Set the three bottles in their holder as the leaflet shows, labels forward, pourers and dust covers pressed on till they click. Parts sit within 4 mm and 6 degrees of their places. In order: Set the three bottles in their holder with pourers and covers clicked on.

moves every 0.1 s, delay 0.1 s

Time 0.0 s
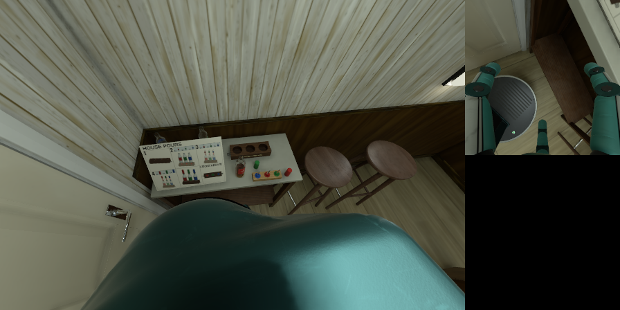C558 R476727290460586532572508569148t500416653i573542653m427542653e487644233

hold
R504505503501499498500t500506500i495497500m505497500
R510512509503498494500t500512500i490494500m510494500
R517518516505496488500t500511500i490494500m510494500
R522521522505492481500t500509500i491495500m509495500
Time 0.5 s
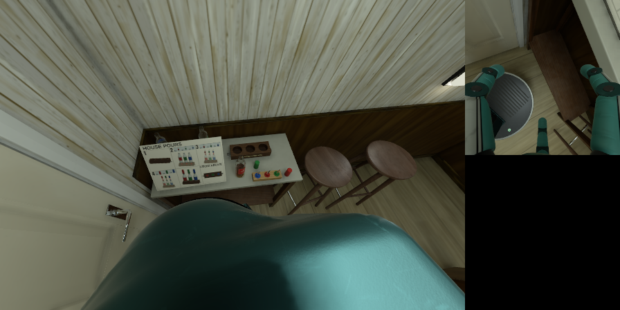C558 R481732294467588534570498572130t500426653i564537653m436537653e489645236

R522513525503488478500t500506500i491495500m509495500
R519499526501485478500t500505500i491495500m509495500
R515486525500480478500t500505500i491495500m509495500
R511476524499474479500t500507500i491495500m509495500
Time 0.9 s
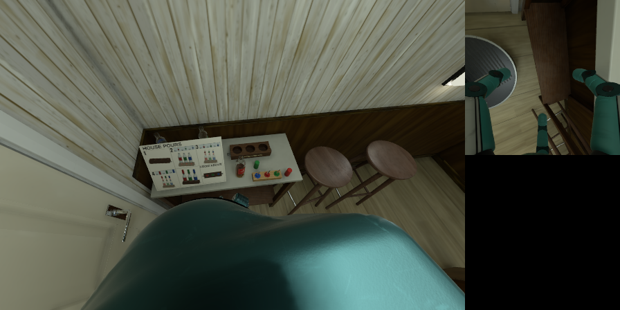C558 R490733304490594532546476585110t500434653i554531653m446531653e492645243

R509472522499470481500t500508500i491495500m509495500
R508472521499467483500t500508500i490494500m510494500
R507473520499466485500t500508500i490494500m510494500
R507473519499465487500t500508500i490494500m510494500
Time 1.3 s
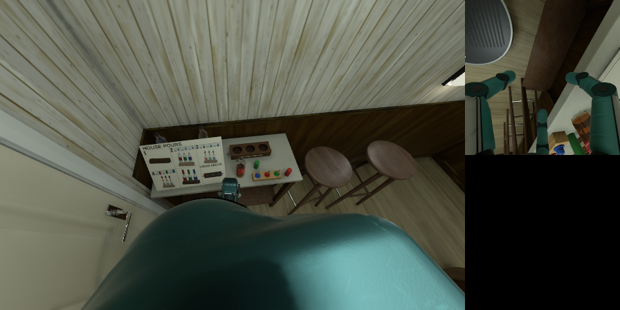C558 R494721313500596529493471596086t500443653i542524653m458525653e493645250

R507473518500465488500t500508500i490494500m510494500
R506473517500465488500t500508500i495497500m505497500
R506474517500465488500t500511500i495497500m505497500
R506475517500465489500t500512500i496498500m504498500
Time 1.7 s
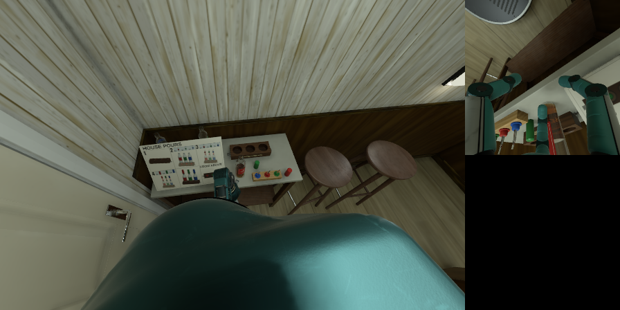C558 R497709321502596529441478578067t500454653i534520653m466520653e492645253

R506475517500465489500t500503499i495497499m505497499
R506474517500464488500t500509497i486492495m514492495
R506474517500464488500t500504500i500500499m500500499
R506474517500465488500t500507499i495497498m505497498
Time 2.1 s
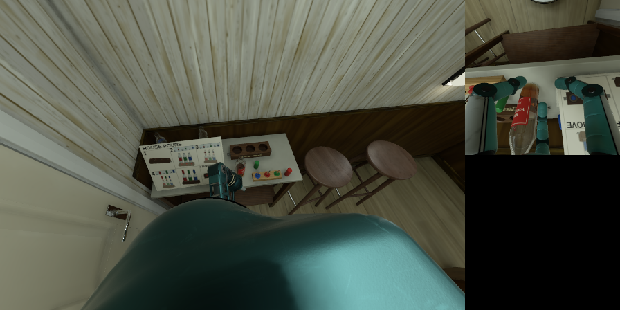C558 R500697329502596529407491535045t500464651i524514650m476514650e491645253

R507474518500465489500t500500501i507504502m493504502
R507473519501464490500
R508472520501464491500i505503502m495503502
R508471520502464492500
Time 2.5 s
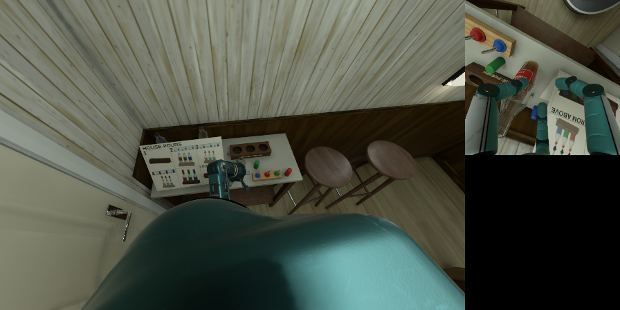C558 R503686337500595530402506482054t500464652i530518652m469518652e492645252

R509469522503463492500
R510466523503463493500
R510465524502466493500
R510466525502470493500
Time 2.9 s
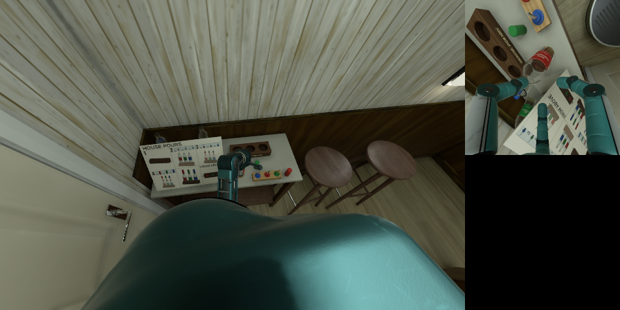C558 R507671348493595532426517434055t500464652i531518653m469518653e493644257

R509472521502477495500
R507479515501484496500
R503488508500491498500
R501495502500497499500
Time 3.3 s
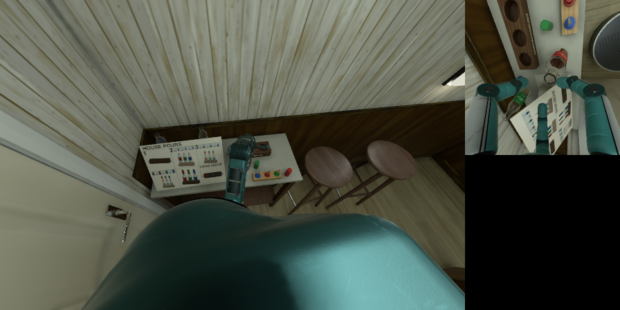C558 R509661354491595531447521418055t500464652i531518653m469518653e496643265

hold
hold
R499502500i499500500m501500500
R500510499t500502500i497498499m503498499
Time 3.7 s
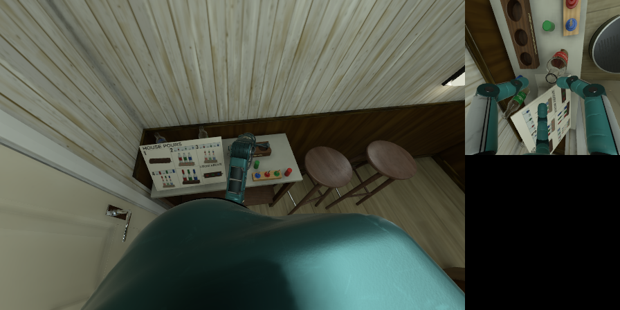C558 R510661355491595531447522418055t500464652i531518653m469518653e496643265

R500518497t500506499i491495498m509495498
R500522497t500504500i496498500m504498500
R500524497t500504501i497498501m503498501
R501521499t500503501i498499501m502499501
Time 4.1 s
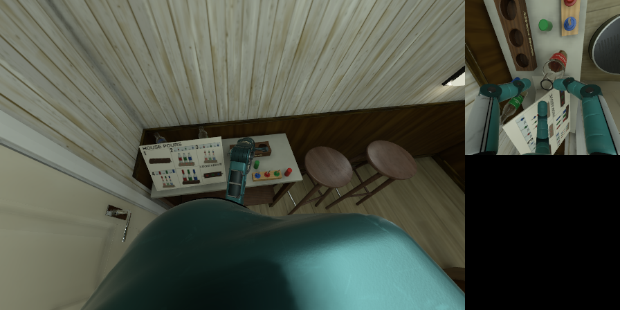C558 R510670353491595531447522418044t500469652i526515652m474515652e495644261

R500517500t500504500i497498500m503498500
R500513500t500504498i495497498m505497498
R500510500t500508497i490494496m510494496
Rt500501500i499499500m501499500
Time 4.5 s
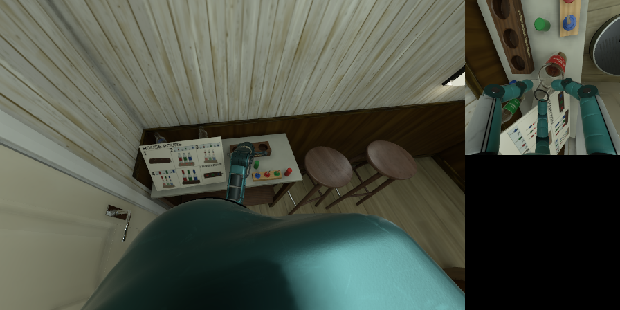C558 R510677353491595531447522418032t500475651i521512651m479512651e495644259

Rt500503500i497498499m503498499
R500500500t500497502i504503502m495503502
Rt500502501m501499501
Rt500503501m501499502
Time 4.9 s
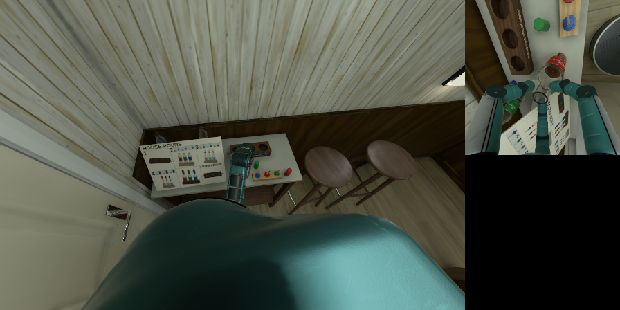C558 R510677353491595531447522418032t500475652i521512652m479512652e495644259

hold
Rt500505500m504498500
Rt500505500m505497500
Rt500505500
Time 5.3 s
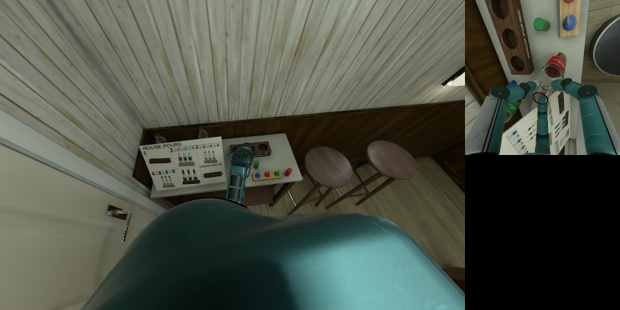C558 R510677353491595531447522418027t500480653i523513652m483510653e495644258

Rt500503499i496498499m505497498
Rt500509495i488493495m512493493
Rt500514492i481489491m519489488
Rt500515492i481489490m520488487
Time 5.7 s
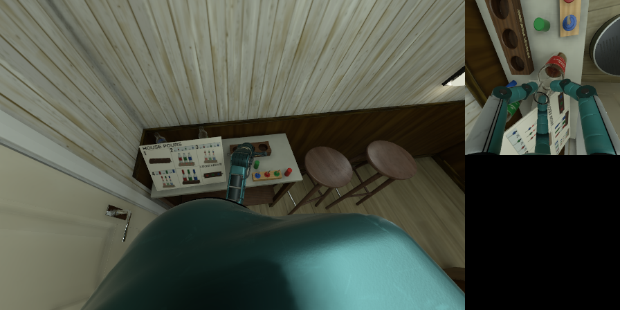C558 R510677353491595531447522418022t500483652i520512651m485509652e495644258

R500494500499500500500t500514493i483490491m518489489
R499484500498500500500
R499477501497500499500i482490491m519489488
R500477501496500499500t500516491i479488488m522487485
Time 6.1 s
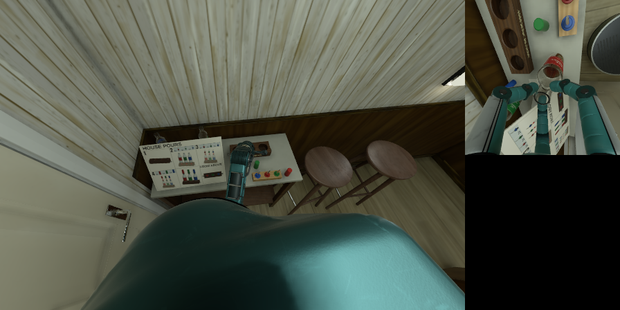C558 R509672353492596528447519417021t500483651i520511651m485509652e495644261

R500483500497500499500t500518490i477487487m524486484
R500491500t500519489i476486485m525485482
hold
hold
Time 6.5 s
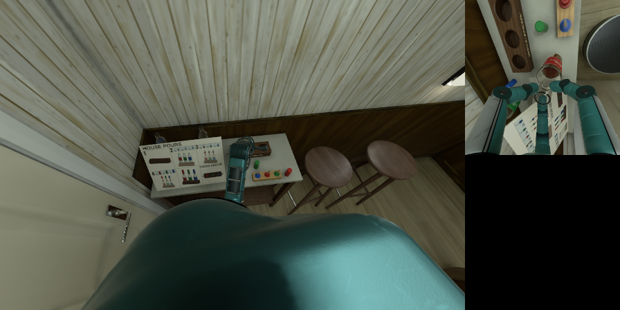C558 R510668353493597525447518417020t500484651i520511651m486508651e496643265

R499491510500505500500
R498484523500511500500
R497480534499518500500
R497481541498525499500
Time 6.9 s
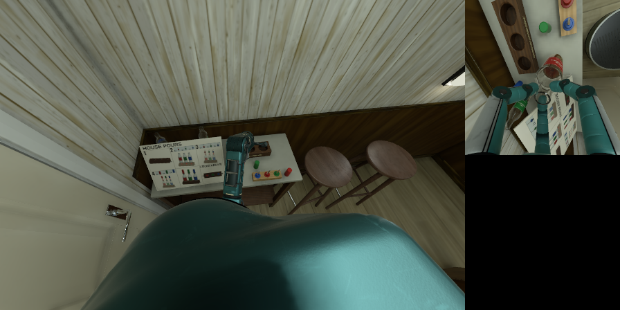C558 R509663362496597525435517426020t500484651i520511651m486508651e495639276

R497485544498529499500
R496490543498529500500
R496496541499526500500
R495500539499523500500
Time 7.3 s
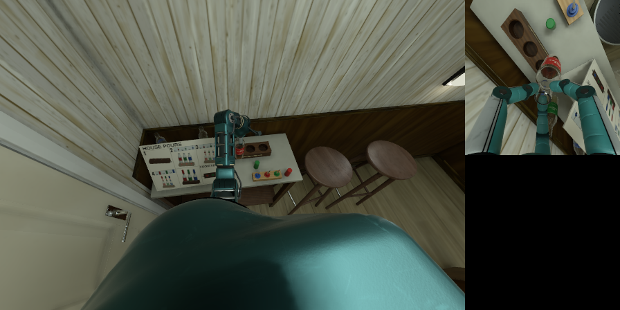C558 R508660381507598521410515458020t500484651i520511651m486508651e491626298

R496502533499518500500
R496502526500512500500
R498502515500507500500
R499500505
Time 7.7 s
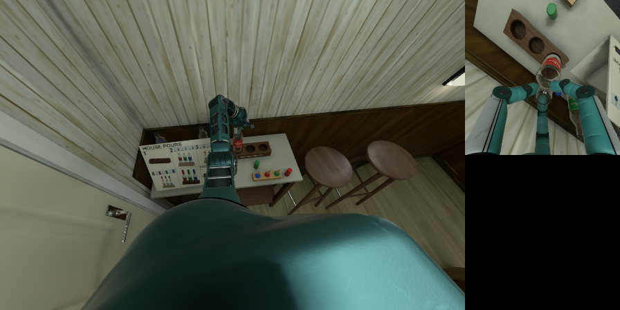C558 R507662392510598518404514477020t500484651i520511651m486508651e488612312

Rt500518490m524486483
hold
hold
hold
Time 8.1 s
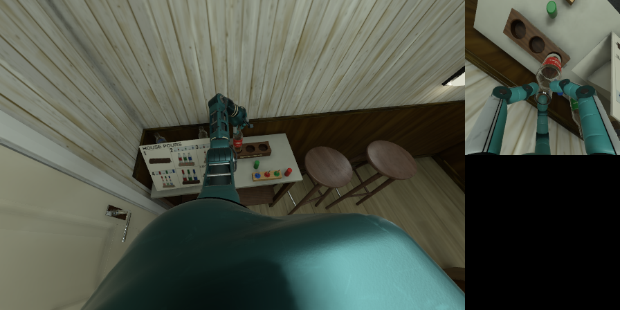C558 R507662393510598518404514477020t500484651i520511651m486508651e488611313

R499505499
R499511498
R500514498
R500513499501501500500
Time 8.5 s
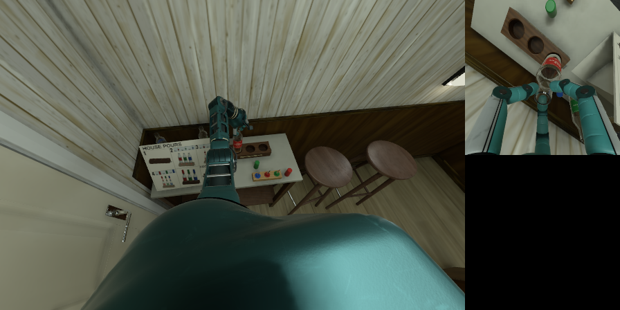C558 R507666392510598518404514477020t500484651i520511651m486508651e488612312

R501514500
R501514500
R501511500
R500508499
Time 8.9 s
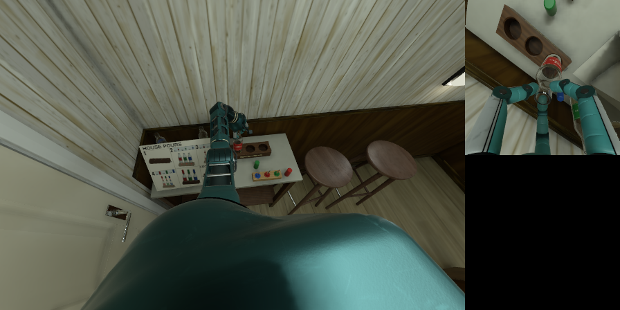C558 R507673392511598518403515478020t500484651i520511651m486508651e488611312

Ri475486484
R500500499t500514493i481489489m518489488
Rt500505498i493496497m507496497
Rt500499500i501500500m499500500
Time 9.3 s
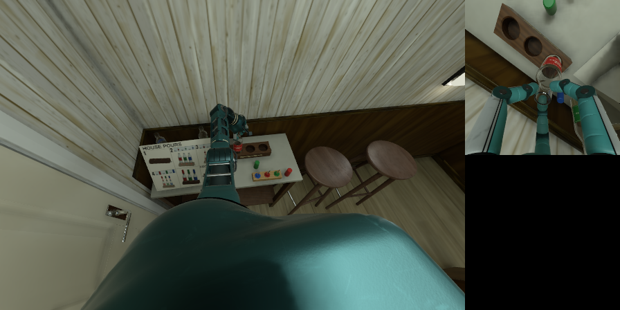C558 R507674393511598519403515478021t500483651i520511651m485509651e488611313

Rt500499500i501501500
Rt500499500i501501500m499501500
Rt500498499i502501499m499501499
Rt500493500i505503500m494504500
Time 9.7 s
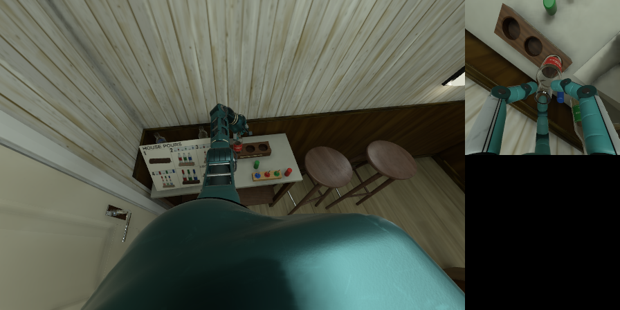C558 R507674393511598519404515478026t500481651i522513651m483510652e488611313

Rt500491500i506503500m492504500
Rt500493501i504502501
R500500500t500496501i501500501
Ri498499501m498501501
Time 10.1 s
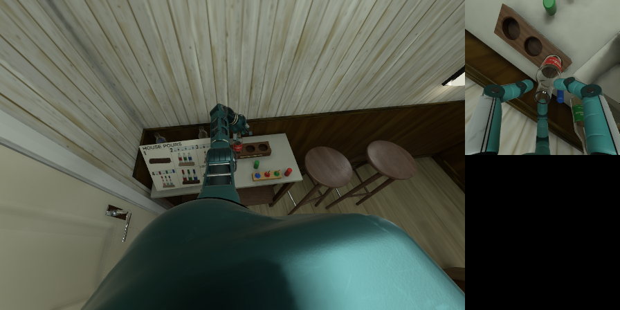C558 R507674393511598518403515478041t500472652i527515652m476514652e488611313

hold
hold
hold
R500488500t500498500i502501500m499501500
R499476499t500497500m498501500
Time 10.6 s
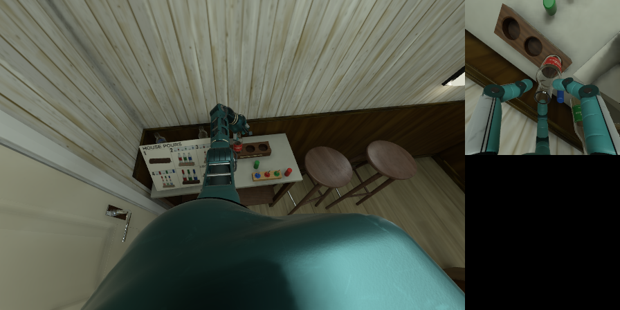C558 R507673393511598518404515478041t500472652i525514653m475515653e488612313

R498471495t500493500i506504500m494503500
R497473489502500501500
R494476479505500503500
R491480470507500504500
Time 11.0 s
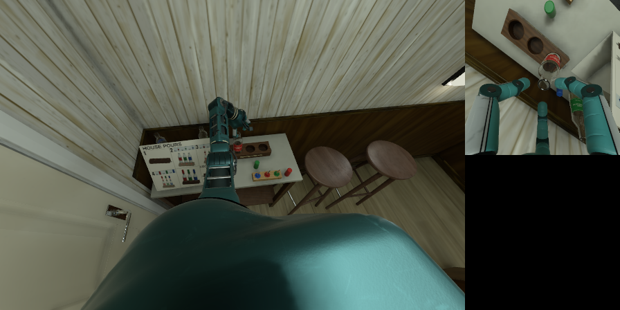C558 R506661389510597521403514479053t500465652i530517653m470517653e488619306

R489481465508500504500
R487481460507500504500
R487483460505500504500
R490488469503500503500
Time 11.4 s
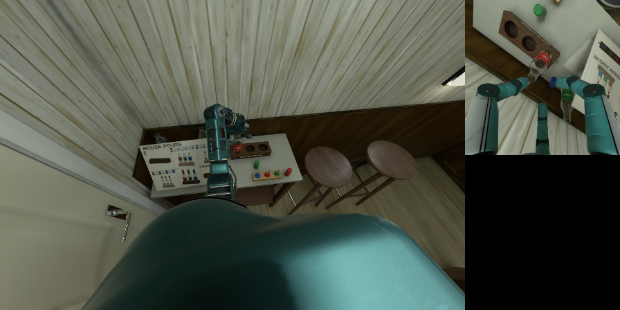C558 R501653374504595532403511480055t500464652i531518653m469518653e487631292

R494493481
R498497492
hold
hold
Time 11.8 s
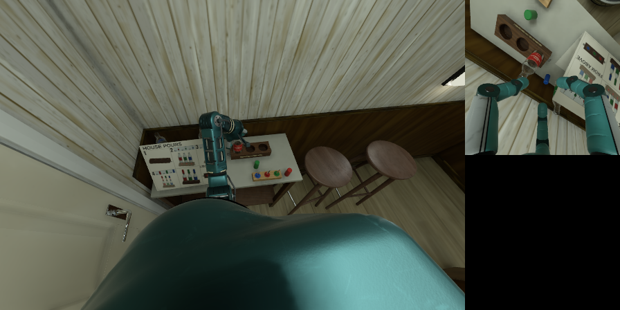C558 R498650367502594534402509480055t500464652i531518653m469518653e487633289

hold
hold
B503500494
B509500482
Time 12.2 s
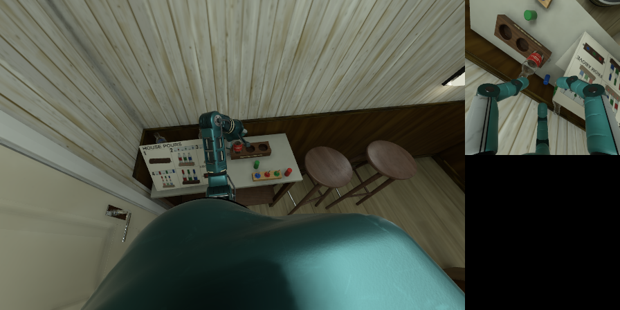C558 R498650367502594534402509480055t500464652i531518653m469518653e487633289

B516500466
B523499452
R501502504 B528498441
B532498434
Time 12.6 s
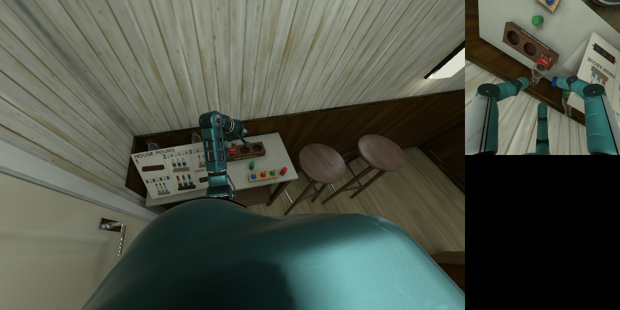C558 R499649367502594534402509480055t500464652i531518653m469518653e488633291

B534498431
B534498430
B533498431
B530498438
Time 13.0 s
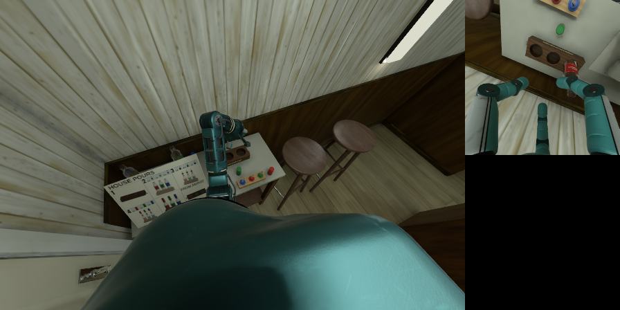C558 R499650367502594534402509480055t500464652i531518653m469518653e488633291

B525499448
B520499460
B513499473
B506500488
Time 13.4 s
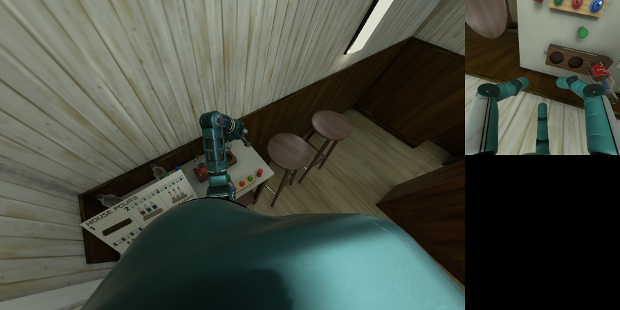C558 R499650367502594534402509480055t500464652i531518653m469518653e488633288

R499498497
hold
hold
hold
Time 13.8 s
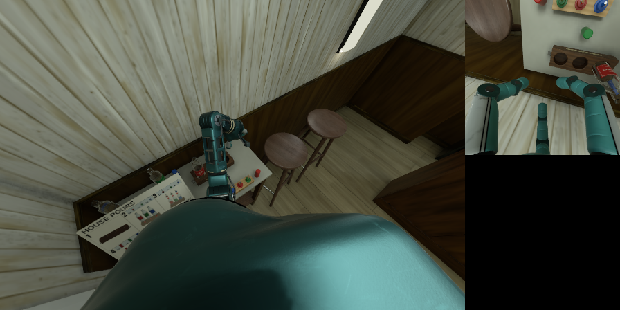C558 R498649367502594534402509480055t500464652i531518653m469518653e487633289

hold
R500501501
hold
hold
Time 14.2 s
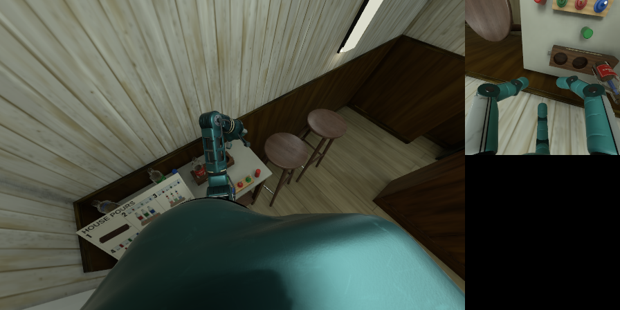C558 R498650367502594534402509480055t500464652i531518653m469518653e487633288

R489498496500497500500
R477497494500493499500
R464498490500488498500
R454499487500484498500
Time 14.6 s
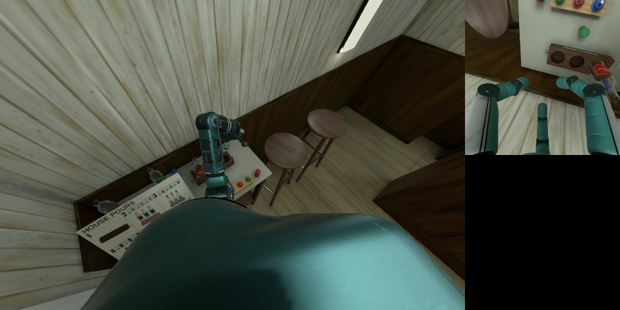C558 R492649365501594534404510473055t500464652i531518653m469518653e483634286

R447500485499480498500
R444502484499478498500
R444504483500477498500
R445505483500477498500
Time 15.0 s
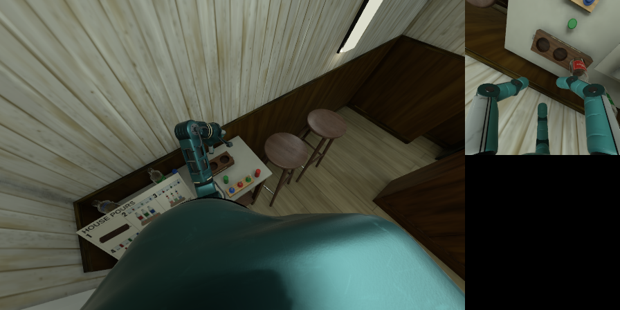C558 R468649359494594533417513446055t500464652i531518653m469518653e477636280

R445506484501476498500
R445508484501476498500
R445509483501476497500
R445509483502477497500
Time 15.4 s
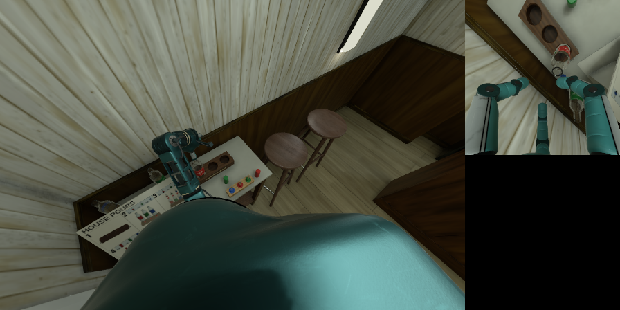C558 R444652351487595530442517420055t500464652i531518653m469518653e471637274

R445510483503478498500
R445511483503478497500
R446512483503479496500
R446512483504481496500
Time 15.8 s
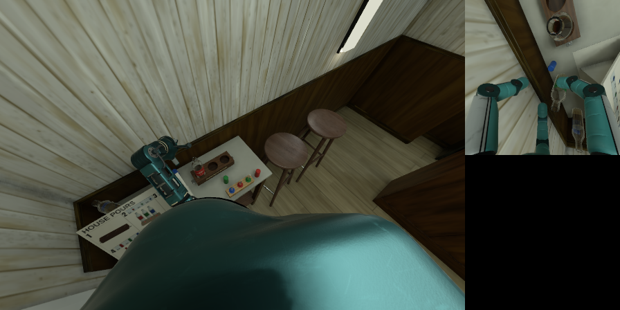C558 R419657344483594528473523407055t500464652i531518653m469518653e466637270

R451511484504484497500
R458510486503487497500
R469508490502491499500
R480505494501494500500
